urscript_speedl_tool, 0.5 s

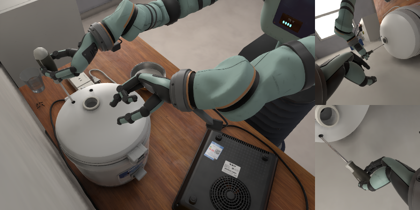R -238 379 390, -99 15 1, 0 12 -99, 23, tips 13 20 105, 20 55 105, 5 55 105. L -66 352 248, -81 47 -36, 41 0 -91, 15, tips 13 -20 104, 13 -59 105, 5 -37 62. Camera 778, 1 80 59, 100 -1 0

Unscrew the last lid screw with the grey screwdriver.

speedl(in_tool([-0.005, 0.019, 0.010, 1.03, 0.10, 0.04]), a=5) # right
rq_move(228) # right
set_thumb([0.000, 0.000, 0.000]) # right
set_index([0.000, 0.000, 0.000]) # right
set_middle([0.000, 0.000, 0.000]) # right
speedl(in_tool([0.000, 0.003, -0.001, 0.00, 0.00, 0.00]), a=5) # left
rq_move(207) # left
set_thumb([0.000, 0.000, 0.000]) # left
set_index([0.000, 0.000, 0.000]) # left
set_middle([0.000, 0.000, 0.000]) # left
